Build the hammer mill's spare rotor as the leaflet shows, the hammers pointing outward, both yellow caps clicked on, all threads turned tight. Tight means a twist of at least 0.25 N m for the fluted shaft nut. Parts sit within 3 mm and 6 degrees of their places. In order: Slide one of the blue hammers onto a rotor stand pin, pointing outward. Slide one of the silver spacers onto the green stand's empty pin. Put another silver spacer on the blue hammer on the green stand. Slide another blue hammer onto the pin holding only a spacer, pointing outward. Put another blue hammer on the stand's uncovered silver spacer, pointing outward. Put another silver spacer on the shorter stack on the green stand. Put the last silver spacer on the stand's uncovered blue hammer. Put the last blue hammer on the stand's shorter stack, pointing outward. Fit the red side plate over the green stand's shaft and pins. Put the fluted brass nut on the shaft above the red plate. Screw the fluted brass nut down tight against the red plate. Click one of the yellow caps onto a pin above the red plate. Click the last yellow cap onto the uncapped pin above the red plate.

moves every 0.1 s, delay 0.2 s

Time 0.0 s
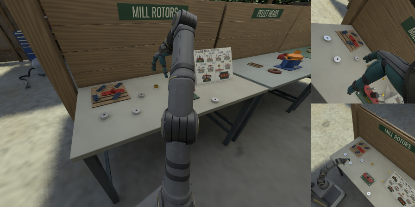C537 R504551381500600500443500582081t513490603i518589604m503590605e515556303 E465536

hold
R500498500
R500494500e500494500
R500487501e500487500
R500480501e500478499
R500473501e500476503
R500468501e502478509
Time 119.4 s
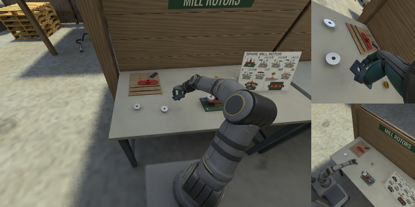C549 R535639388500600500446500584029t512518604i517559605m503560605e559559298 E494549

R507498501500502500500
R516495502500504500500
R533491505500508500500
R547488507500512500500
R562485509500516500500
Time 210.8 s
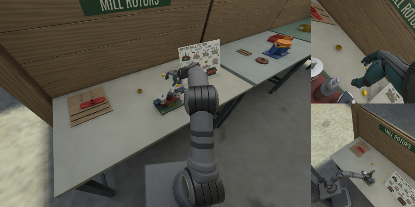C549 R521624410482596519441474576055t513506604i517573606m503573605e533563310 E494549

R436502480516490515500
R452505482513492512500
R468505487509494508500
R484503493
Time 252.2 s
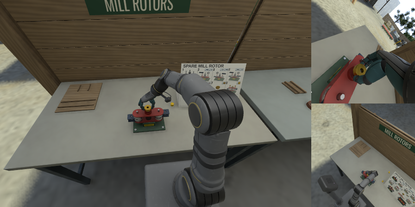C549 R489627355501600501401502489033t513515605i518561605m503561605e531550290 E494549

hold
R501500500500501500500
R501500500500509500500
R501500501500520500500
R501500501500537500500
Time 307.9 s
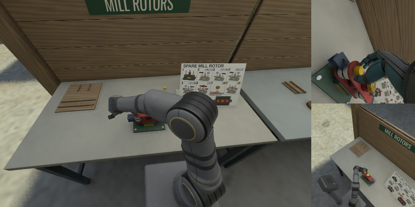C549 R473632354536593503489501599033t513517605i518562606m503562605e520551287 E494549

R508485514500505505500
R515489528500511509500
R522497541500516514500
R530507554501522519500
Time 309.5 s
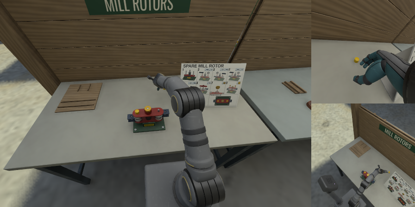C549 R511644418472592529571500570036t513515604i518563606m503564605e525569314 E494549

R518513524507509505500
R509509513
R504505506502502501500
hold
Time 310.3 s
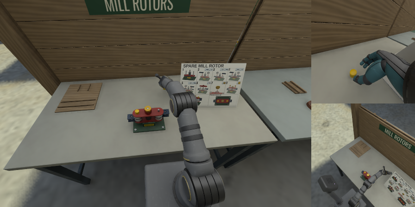C549 R520650432470584545583500556036t513515604i518563606m503564605e525582322 E494549

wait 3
R500499499
hold
hold
R500500500
hold
hold
R501501501499497499500
R501502503498494498500
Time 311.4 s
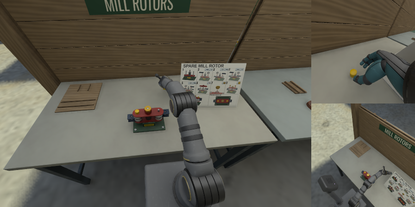C549 R520650431470584545583500556036t513515604i518563606m503564605e525582322 E494549

R502504507496489496500
R502506510494485495500
R503507512493482494500
R502508512493481494500
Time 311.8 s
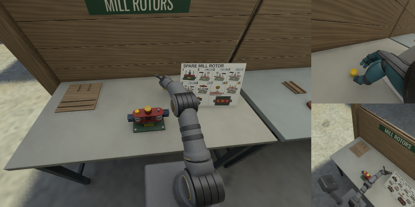C549 R520651432469586541579500561036t513515604i518563606m503564605e527583323 E494549

R501511510494484495500
R499513509496489496500
R497516507498494498500
R495517505
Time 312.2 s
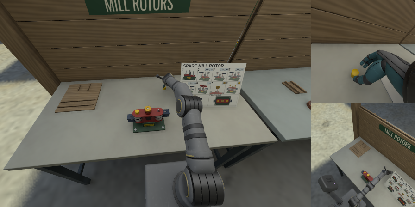C549 R520654436468591527565500576036t513515604i518563606m503564605e533591327 E494549

R495514504
R497510502
R499505501
R500502501
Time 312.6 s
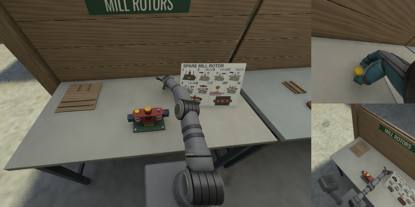C549 R519660438469592524561500579036t513515604i518563606m503564605e533599329 E494549

hold
R500500500
hold
hold
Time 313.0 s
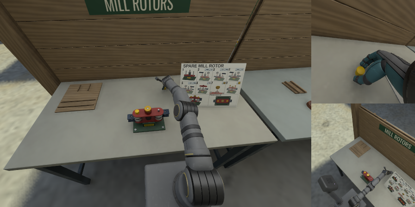C549 R518661438469592524561500579036t513515604i518563606m503564605e532602329 E494549

hold
Rt500503500i500496500m500497500
Rt500506500i500494500m500495500
Rm500495500
Rt500505500i500494500m500495500
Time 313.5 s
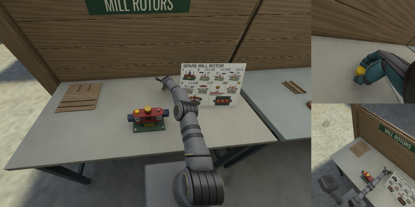C549 R518661438469592524561500579035t513515605i518563606m503564605e532601329 E494549

Rt500504500i500494500m500495500
Rt500504500i500494500m500495500
Rt500504500i500494500m500495500
Rt500499500i500499500m500495500
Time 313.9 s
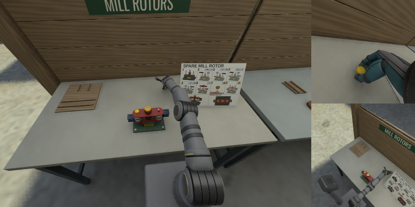C549 R518661438469592524561500579022t513522605i518555606m503557605e532601329 E494549

Rt500502500i500497499m500499500
Rt500507498i499495498m500499499
Rt501511497i499493498
hold
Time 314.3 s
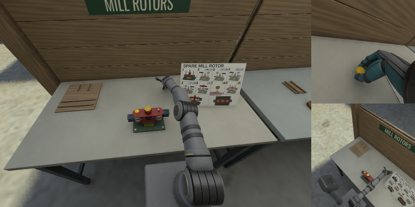C549 R518661438469592524561500579020t513521605i518553606m503553606e532601329 E494549

Rt501510498i500493498m500497499
hold
Ri500492498
hold
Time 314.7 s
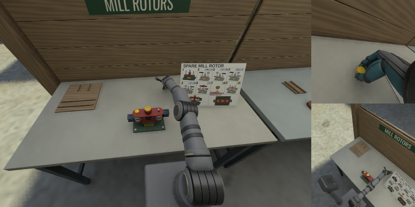C549 R518661438469592524561500579018t513523604i518553606m503554605e532601329 E494549

Rt501510497
hold
Rt501511497
R500497500
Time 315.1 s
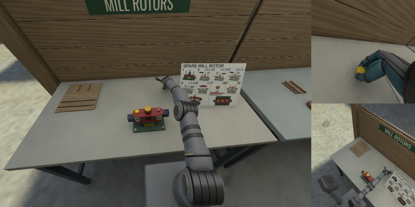C549 R518661438469592524561500579017t513523605i518552606m503554605e532601329 E494549

R500494500
R500488499500499500500
R498482496500498500500
R494477488500495500500
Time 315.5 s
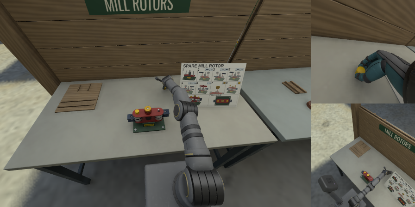C549 R518661438469592524561500579017t513523604i518552606m503554605e532601329 E494549

R489474479500491500500
R483473467500485500500
R476473457499480500500
R472474450499476500500
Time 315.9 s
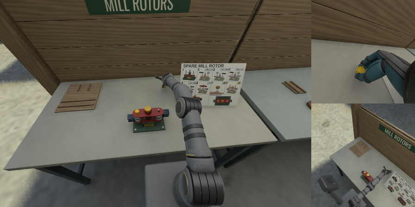C549 R516654435468592522557500582017t513523604i518552606m503554605e534592327 E494549

R470474447499474500500
R472476450499475499500e526465473
R476479455499478499500
R482484466499484500500
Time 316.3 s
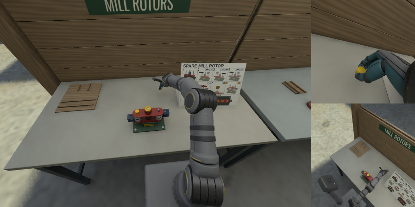C549 R508645419463592513535500594017t513523604i518552606m503554605e539573318 E494549

R488489477499489500500
R494494488
R497497495499497500500
hold
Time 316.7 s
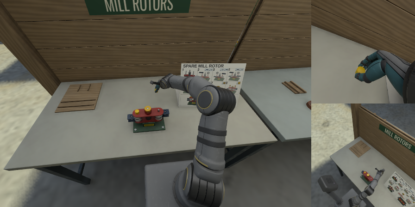C549 R501640406462593505514500599017t513523604i518552606m503554605e546566312 E494549

R500500500
hold
hold
hold
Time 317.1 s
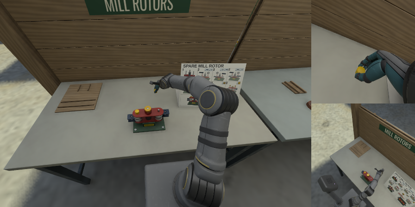C549 R500639405462593503512501599017t513523604i518552606m503554605e547565311 E494549

B497497500
B487489500
B475479501
B467473501
B467473501
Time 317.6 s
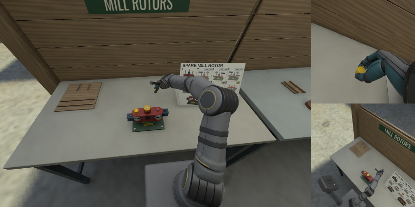C549 R500640404463593503512502599017t513523604i518552606m503554605e547565311 E494549

B475479501
B488490501
R499501503500500500500
R498502503
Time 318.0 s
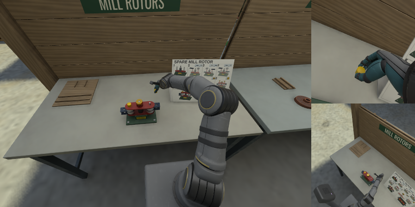C549 R499639405462592504512501599017t513523604i518552606m503554605e545566313 E494549

hold
hold
hold
hold
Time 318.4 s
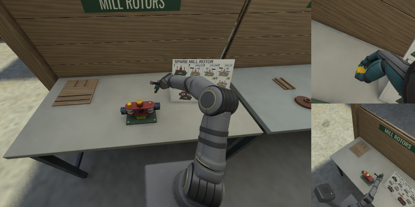C549 R500639405462592504512501599017t513523604i518552606m503554605e547565311 E494549

R499497495500498500500t501510498i499492497m501497499
R497494488500494500500
R493488474500488500500
R489482462499482500500
R486476449499477500500
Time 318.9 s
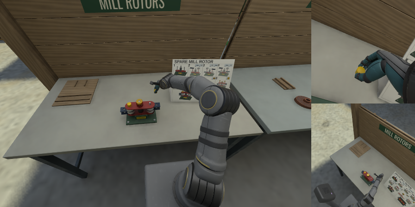C549 R500638403462593503510501600017t513523605i518551606m504554605e548565310 E494549

R484474442499473500500
R484475442499473500500
R486479447499474500500e533502480
R490486459499480500500e526505487
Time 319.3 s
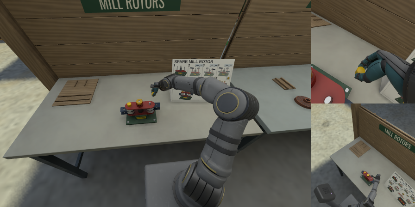C549 R495632388463593493486502599017t513523605i518551605m504554605e556561303 E494549

R493493472499486500500
R496498485
R498502494
hold
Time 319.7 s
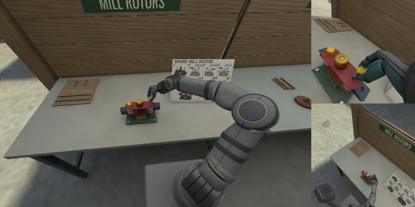C549 R491626373466593484462502593017t513523605i518551605m504554605e565561297 E494549

R501502500500499500500
hold
hold
hold
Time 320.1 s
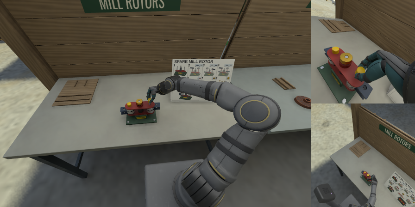C549 R491627371467593483460502591017t513523605i518551605m504554605e566561297 E494549

hold
R500501501500500499500
R500502501500500498500
R500503501
R500504501501500498500
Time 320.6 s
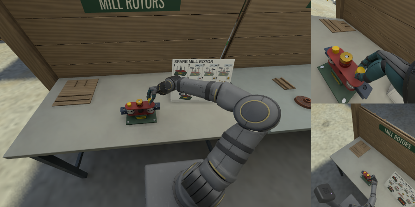C549 R491627371467593483459503591017t513523605i518551605m504554605e566562297 E494549

R500505500
R500506500
R500506500
R500506500
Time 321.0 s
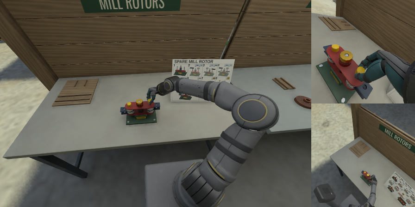C549 R491629371469594484459503591017t513523605i518551605m504554605e565561297 E494549

R500506500
R501506500
R501506501
R501504501
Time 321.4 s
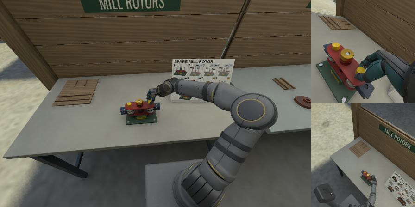C549 R491631371469594484459503591017t513523605i518551605m504553605e565561298 E494549

hold
hold
hold
Rt501506499i500497499m500499500
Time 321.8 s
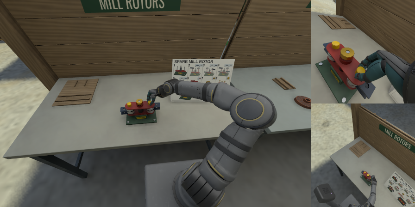C549 R491632371469594484459503591017t513523605i518551605m504553605e565562298 E494549

Rt499500500i500499500m500499500
Rt500499500i500501500m500501500
R500501500t500498500i500502500m500502500
Rt500498500i500502500m500503500
Rt500497500i500503500m500503500
